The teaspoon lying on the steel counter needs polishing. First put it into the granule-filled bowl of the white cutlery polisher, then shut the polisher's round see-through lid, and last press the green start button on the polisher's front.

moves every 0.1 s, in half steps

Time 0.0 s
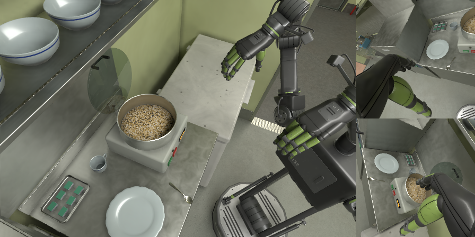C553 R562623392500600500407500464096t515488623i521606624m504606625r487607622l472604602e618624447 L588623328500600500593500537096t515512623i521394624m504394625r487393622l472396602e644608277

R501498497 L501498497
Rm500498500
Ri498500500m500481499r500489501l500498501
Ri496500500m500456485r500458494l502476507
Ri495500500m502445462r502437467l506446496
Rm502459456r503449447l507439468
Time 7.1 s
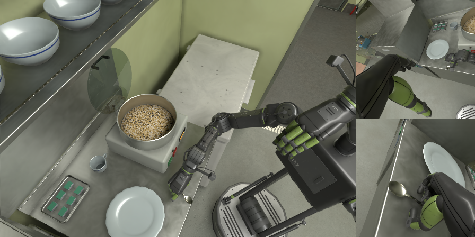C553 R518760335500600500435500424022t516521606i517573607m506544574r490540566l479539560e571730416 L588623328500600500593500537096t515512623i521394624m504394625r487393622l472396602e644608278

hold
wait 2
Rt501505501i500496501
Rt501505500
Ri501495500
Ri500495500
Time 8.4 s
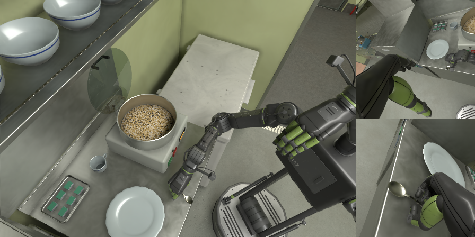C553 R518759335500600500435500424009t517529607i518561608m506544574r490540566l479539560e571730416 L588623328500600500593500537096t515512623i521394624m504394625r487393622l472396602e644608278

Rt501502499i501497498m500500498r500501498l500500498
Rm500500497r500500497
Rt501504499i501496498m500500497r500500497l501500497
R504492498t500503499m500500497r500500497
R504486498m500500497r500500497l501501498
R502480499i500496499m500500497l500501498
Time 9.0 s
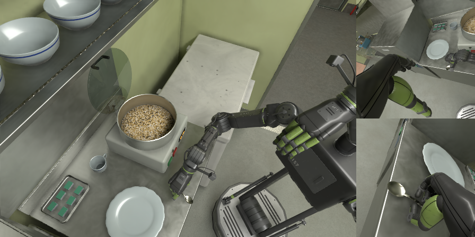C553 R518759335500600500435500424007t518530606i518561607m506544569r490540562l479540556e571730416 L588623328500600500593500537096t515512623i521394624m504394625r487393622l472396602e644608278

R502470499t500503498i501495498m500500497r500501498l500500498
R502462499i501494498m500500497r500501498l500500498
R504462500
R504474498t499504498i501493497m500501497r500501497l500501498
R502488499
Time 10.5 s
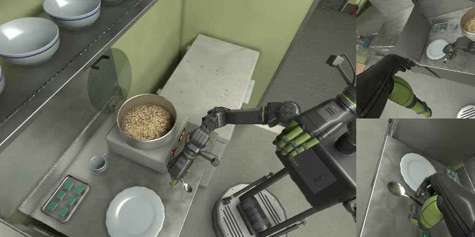C553 R515730340500600500428500430007t518531607i518561608m506545563r490542556l478542551e562718415 L588623328500600500593500537096t515512623i521394624m504394625r487393622l472396602e644608278

R488396527502516499500
R488396527500516500500
R485400531500516500500
R475414543500518500500
R465430559500520500500
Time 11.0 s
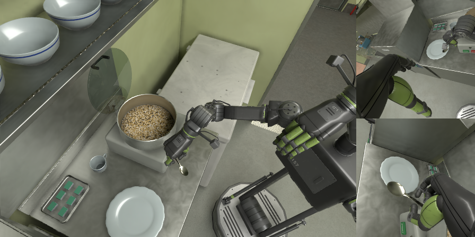C553 R509701350500600500417500444007t518531607i518561608m506545563r490542556l478542551e556703413 L588623328500600500593500537096t515512623i521394624m504394625r487393622l472396602e644608278

R456456576500518500500
R450480587501518502500
R447494588501518502500
R447498588500516500500
R449496588500516500500
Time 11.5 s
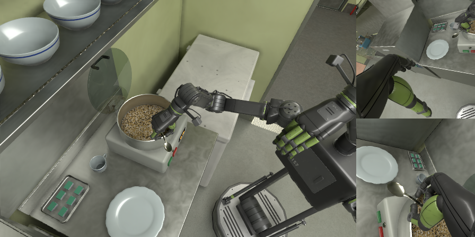C553 R495696373501600499409500458007t518531607i518561608m506545563r490542556l478542551e557697422 L588623329500600500593500537096t515512623i521394624m504394625r487393622l472396602e644608278

R449496588503518501500
R449500588501518502500
R450508585501518502500
R456532576501518502500
R465560559500518500500
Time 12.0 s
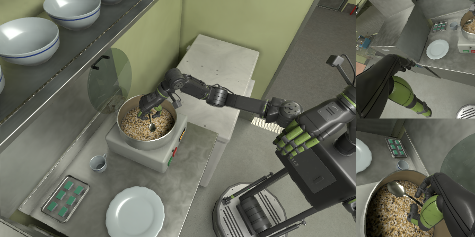C553 R481699396501600500403500474007t518531607i518561608m506545563r490542556l478542551e559695428 L588623328500600500593500537096t515512623i521394624m504394625r487393622l472396602e645608277

R476578541500514500500
R487584521501510502500
R495576509501506502500
R500560504e519524518
R501542502e512514512
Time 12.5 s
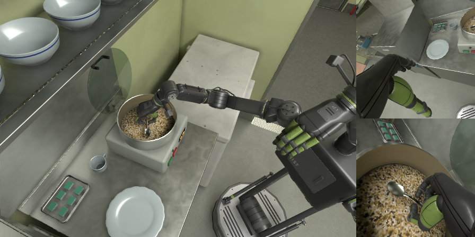C553 R477721403500600500402500482007t518531607i518561608m506545563r490542556l478542551e564704432 L588623328500600500593500537096t515512623i521394624m504394625r487393622l472396602e645608277

R503528501t500503499i501495498
R504512498t500501499i500498499
R504502498t500499500i500501500
Rt500496501i500503500
Rt500494501i500505500
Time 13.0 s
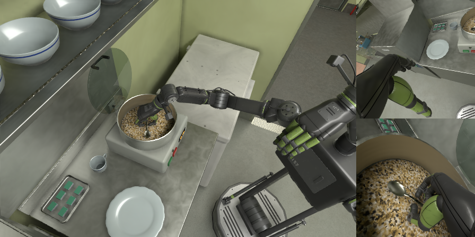C553 R477724403500600500402500482009t518530607i518563608m506545563r490542556l478542551e565706433 L588623328500600500593500537096t515512623i521394624m504394625r487393622l472396602e644608277

Rt499492502i499508500m500499505r500500503l500498504
Rt499495501i499505500m500500506r500499504l500499503
Rt499497500m500500506r500500505l501498506
R504496498t499498499m500500506r500500504
R504486498i500499500m500499505r499500504l500500503
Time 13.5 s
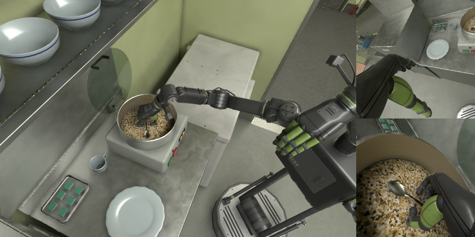C553 R477725403500600500402500482018t517524607i517569608m506544570r490542561l479539556e565706433 L588623328500600500593500537096t515512623i521394624m504394625r487393622l472396602e644608277

R504472498t500500499l500500502
R504460498t500502500r500500502l500500502
R504456498
R502458499r500499501
R502466499r500499501
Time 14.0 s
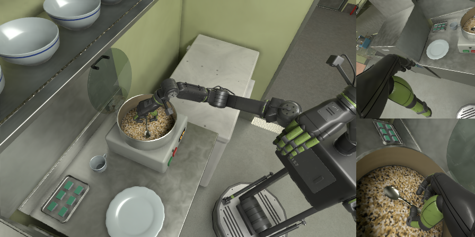C553 R477716403500600500402500482016t517525606i517568608m506543574r490542565l478539559e563702432 L588623328500600500593500537096t515512623i521394624m504394625r487393622l472396602e645608277

R504480498
Rr500499501
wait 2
Rt501500501i500501502
Rt501494508i498509510
Rt501481516i497522516
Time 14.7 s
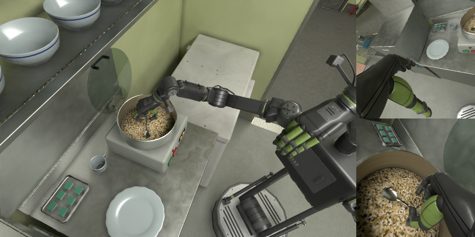C553 R477714403500600500402500482022t517522612i516574615m506543574r490540566l478539559e563701431 L588623328500600500593500537096t515512623i521394624m504394625r487393622l472396602e644608277

Rt499470516i498529513
Rt500471508i500523505
Rt498481500
Rt498491498i501507499
hold
hold
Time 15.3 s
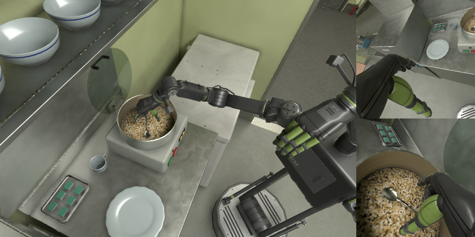C553 R477714403500600500402500482072t515488623i515606624m506543574r490540566l478539559e563701431 L588623328500600500593500537096t515512623i521394624m504394625r487393622l472396602e644608277

hold
hold
R502478504498502501500t500517502i500488502
R500458509494506502500
R499444513487510506500t500515501i500485501
R501440517482514508500t500510500i500489500
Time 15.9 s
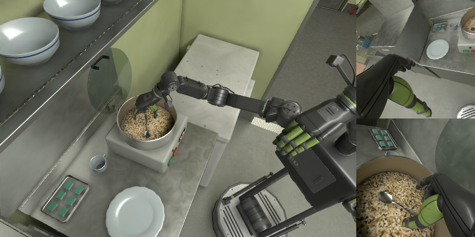C553 R476707405498600495401498486049t515504625i515593626m506543574r490540566l478539559e562698431 L588623328500600500593500537096t515512623i521394624m504394625r487393622l472396602e645608277

R500434520477518508500t500511500i500489500
R501434523474520509500t500512500i500489500
R502436530472522510500t500510500i500489500
R501440537472522510500t500509500i500489500
R500442541472522512500t500508500i500489500
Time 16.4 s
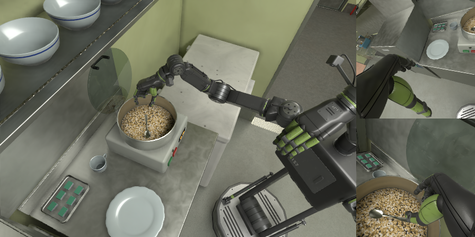C553 R475691410488596474401489505027t515518625i515577626m506543574r490540566l478539559e563695435 L588623328500600500593500537096t515512623i521394624m504394625r487393622l472396602e645608277

R502446545474522511500t500504500i500494500
R503446547474522509500t500504500i499496500
R503446547472522510500t500504499i500495499
R502448545472520510500t501513497i501486497m500500498r500500498l501500498
R502448545472520510500t500501500i500499500m500500501r500500501l501500500
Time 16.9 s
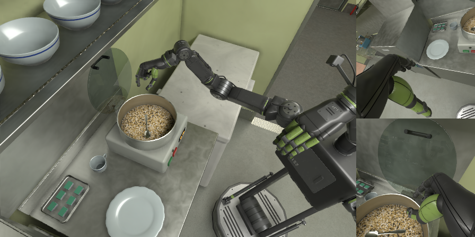C553 R474676424470583453406484532010t515528624i516563625m506543573r490540566l478539559e566693439 L588623328500600500593500537096t515512623i521394624m504394625r487393622l472396602e644608277

R503446547472522512500r500500501
R503448547474522511500i499507501r500500501
R502448545474522509500t500498500l500500501
R501448543472522510500
R499454542472522510500
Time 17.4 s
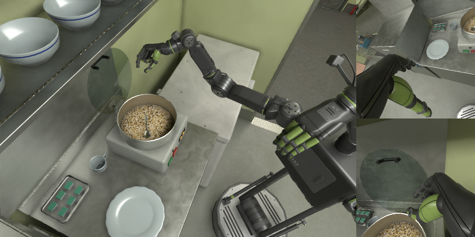C553 R472661436451565442417487554014t515526624i515567625m506543575r490540566l479539560e567690441 L588623328500600500593500537096t515512623i521394624m504394625r487393622l472396602e644608277

R492460543472522512500
R478474540474520511500
R467490534474520509500
R464500529475518509500
R466502523482516508500
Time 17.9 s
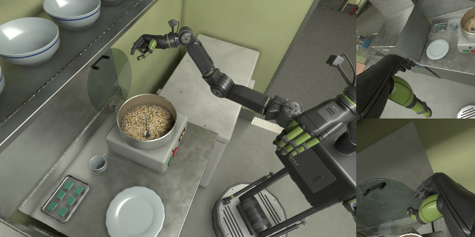C553 R464656446435545439430496571014t515526624i515567625m506543575r490540566l479539560e565689439 L588623328500600500593500537096t515512623i521394624m504394625r487393622l472396602e644608277

R475502517487512506500
R483500512489508505500
R494498507494506502500
hold
hold
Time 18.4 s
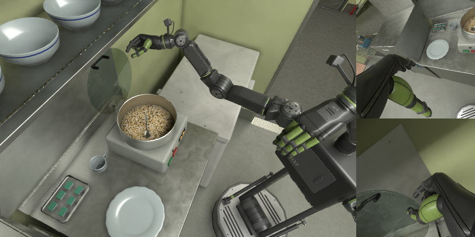C553 R459656450429538441435499576014t515526624i515567625m506543575r490540566l479539560e564689437 L588623328500600500593500537096t515512623i521394624m504394625r487393622l472396602e645608277

hold
R488500503
R474504505
R472508497
R479508487
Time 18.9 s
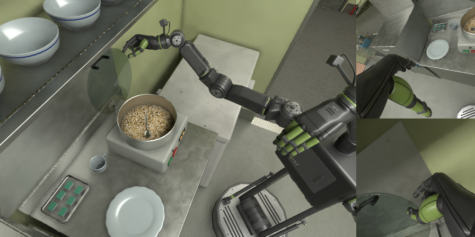C553 R455658450429538440435499576014t515526624i515567625m506543575r490540566l479539560e562685435 L588623328500600500593500537096t515512623i521394624m504394625r487393622l472396602e645608277

R488508477
R496506471501500502500
R507500475502496506500
R522494480508492509500e511528515
R535488480515488513500e520534526
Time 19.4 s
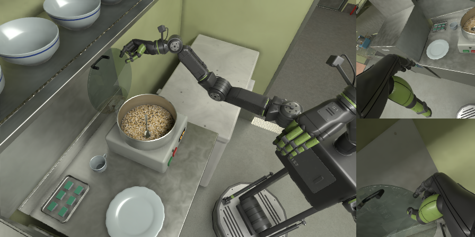C553 R453660445430538440434496575014t515526624i515567625m506543575r490540566l479539560e562690434 L588623328500600500593500537096t515512623i521394624m504394625r487393622l472396602e645608277

R544486476516486517500
R551486471520484520500
R556490467524482520500
R560494467527482521500
R560498467528484520500
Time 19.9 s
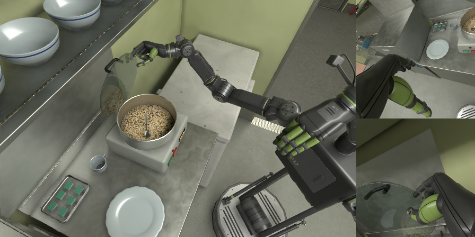C553 R467657437432538437427468560014t515526624i515568625m506543575r490540566l479539560e570702442 L588623328500600500593500537096t515512623i521394624m504394625r487393622l472396602e645608277

R560504467529486518500i500499500
R561510465529486518500
R562516462529488518500
R562522462531492517500
R562530462533494516500
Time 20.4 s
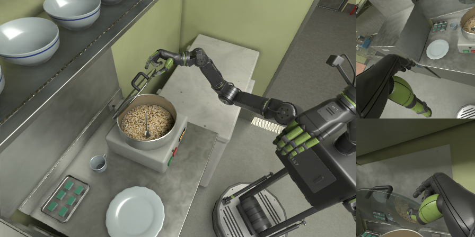C553 R483661428432544441429441538015t515525624i515567625m506543575r490540566l479539560e581714448 L588623328500600500593500537096t515512623i521394624m504394625r487393622l472396602e644608277

R558534464531494517500
R556542463531496517500
R553548462533500516500t500502500
R551556462533502516500
R549562463533504516500t501502500
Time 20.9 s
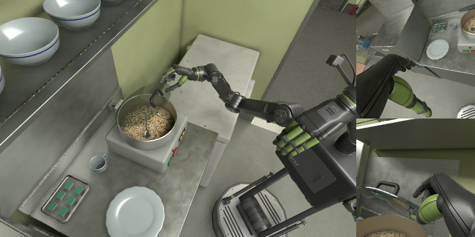C553 R498674419426549455439422515015t514525625i515567625m506543575r490540566l479539560e594729446 L588623328500600500593500537096t515512623i521394624m504394625r487393622l472396602e644608277

R544568466531508515500t501502500
R536570467529510516500
R526558474524508516500t501503500
R519544479520506515500
R513530484517506514500t501503499
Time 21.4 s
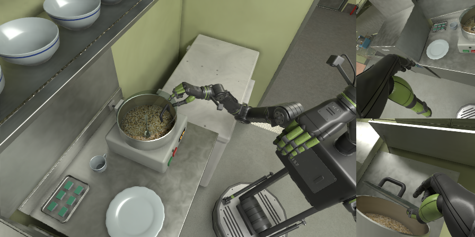C553 R505690412417547471451413499015t515526625i515567625m506543575r490540566l479539560e609744439 L588623328500600500593500537096t515512623i521394624m504394625r487393622l472396602e644608277

R509524485515508513500
R510518489511506510500
R512516493508502508500t501502499
R514512498504502505500
R518510501t501502500
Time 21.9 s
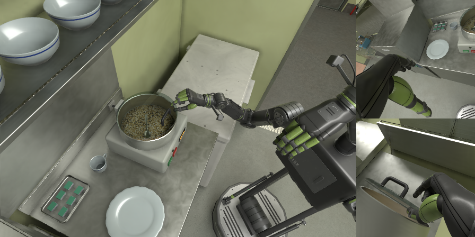C553 R508697410411541481460409491014t515526624i515567625m506543575r490540566l479539560e616748435 L588623328500600500593500537096t515512623i521394624m504394625r487393622l472396602e644608277

R518506501
R516504502
R516504502
R518504501
R520502502t500501500
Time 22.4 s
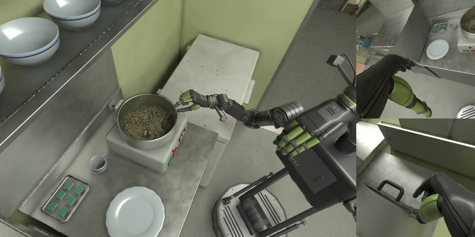C553 R513699411411541481460409492012t516528624i515567625m506543575r490540566l479539560e622749435 L588623328500600500593500537096t515512623i521394624m504394625r487393622l472396602e644608277

R522504501t499499500
R526518491500500496500
R532530478501502493500t499498500
R538544468502504490500
R543556459501506487500
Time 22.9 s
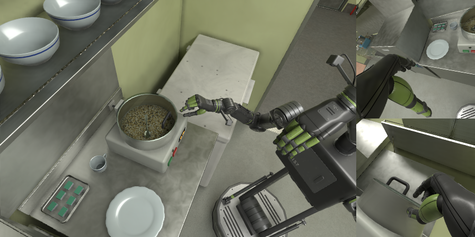C553 R521706408412545483456411491014t515526624i515567625m506543575r490540566l479539560e632752430 L588623329500600500593500537096t515512623i521394624m504394625r487393622l472396602e644608277

R540566448502506484500
R529570437503506481500e544524424
R506568428503506481500e518520436
R487564420501506482500e496516445
R478564418501506482500e483514451
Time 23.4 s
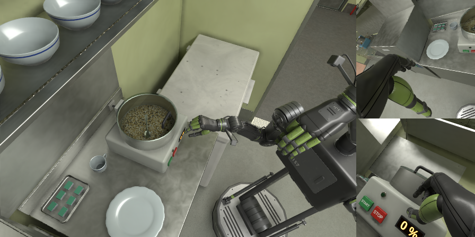C553 R526726390420559489441419493014t515526624i515567625m506543575r490540566l479539560e640758411 L588623328500600500593500537096t515512623i521394624m504394625r487393622l472396602e644608278

R476562419504506483500e479510452
R478560418504506483500e475508458
R480556424502506484500e473506468
R478550435502504488500e473504483
R479540450e474502496
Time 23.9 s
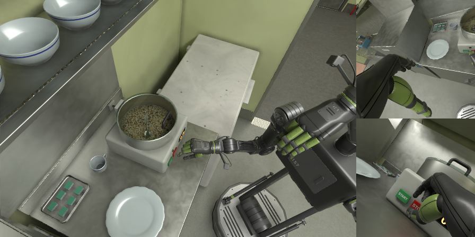C553 R520743369429570495430429495014t515526624i515567625m506543575r490540566l479539560e633761401 L588623328500600500593500537096t515512623i521394624m504394625r487393622l472396602e644608278

R478530470499500498500e475500509
R483520486e477498517
R491508495
R497502499
hold
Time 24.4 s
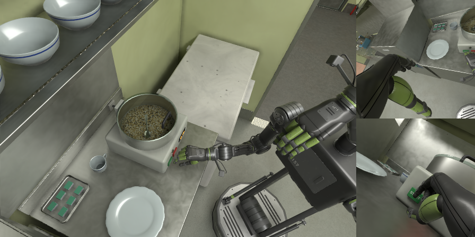C553 R516748365429571495430429495014t515526624i515567625m506543575r490540566l479539560e629760403 L588623328500600500593500537096t515512623i521394624m504394625r487393622l472396602e644608278

hold
hold
R497498499e491498508
R493498499e484498513
R491500500e483498516
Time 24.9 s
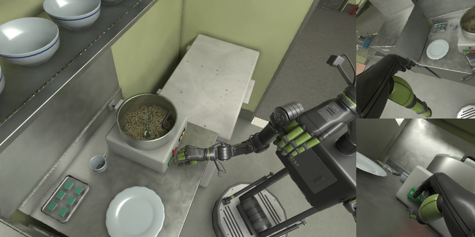C553 R515748365429571495429429495014t515526624i515567625m506543575r490540566l479539560e627760404 L588623328500600500593500537096t515512623i521394624m504394625r487393622l472396602e644608278

R491498500e482496519
R492496501e482496519
R493498503e484496518
R493498503e488496512
R493498503i500501500e490496507
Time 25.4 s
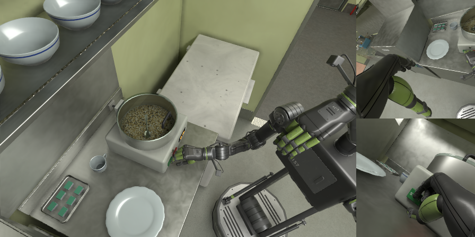C553 R513748366429570495430429495013t515526624i515565625m506543575r490540566l479539560e623759409 L588623328500600500593500537096t515512623i521394624m504394625r487393622l472396602e644608278

R491498504e491498504
R489500505i499504501e490498502
R487500506i499505501e490498502
R487502506i498507502e490498502
R486502508501500497500i498509502e488498503
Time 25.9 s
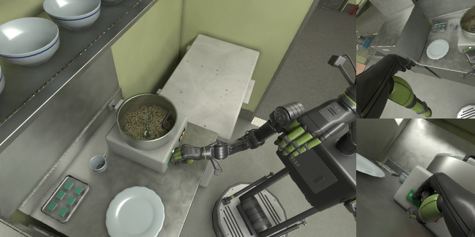C553 R511747366429570494430429495011t515526624i516561624m506543575r490540566l479539560e621759410 L589623328500600500593500537096t515512623i521394624m504394625r487393622l472396602e644608278

R484504509i498511502e488498503
R481504511i498513502e488498503
R481506511t500496500i497520502e488498503
R484506509t500485500i497537501
R496502502500500500500t500473500i498555497
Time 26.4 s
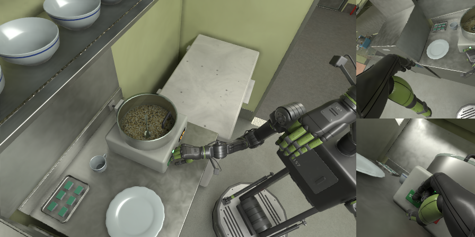C553 R510747367429571494430429494015t515521624i517559622m506543575r490540566l479539560e620759410 L589622328500600500593500537096t515512623i521394624m504394625r487393622l472396602e644608278

R496502502500502500500t501468499i499570488
R487498506500502500500t500476499i500568484
Rt500484498i500563483
Rt500483496
Rt501482495
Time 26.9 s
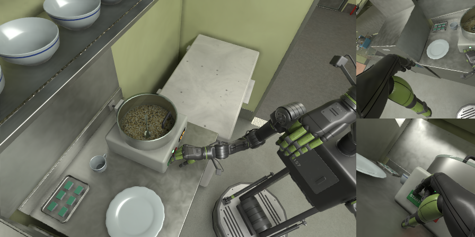C553 R512747366429571493430429494044t515499626i518572625m506543575r490540566l479539560e621759410 L589622328500600500593500537096t515512623i521394624m504394625r487393622l472396602e644608278

R481498506t501480494i498561482
R486480489502504499500t501479493
R489458470t501479492i497560481e465500469
R485436456t501492497i497551480e439492476
R482422453t500506502i496541481e426488469
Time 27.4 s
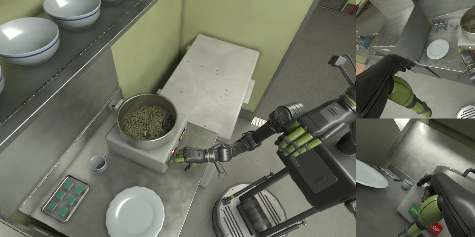C553 R513739358430571494429430493080t516477619i518602622m506543575r490540566l479539560e615758406 L589623328500600500593500537096t515512623i521394624m504394625r487393622l472396602e644608278

R482424458t499510504i495529486e426486465
R489440459i497499501e430482474
R498452466i501480513e449484478
R504464474i502478513e470490476
R508478483
